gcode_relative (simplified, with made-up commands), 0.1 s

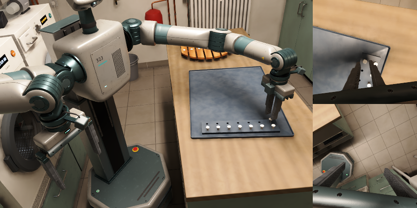R 403 -452 242, 0 0 -100, 0 -100 0, 128. L 778 225 60, -1 0 -100, 79 -61 -1, 28. Base. Camera 901 -672 791, -51 62 -60, 82 56 -12

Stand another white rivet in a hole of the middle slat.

G4 P0
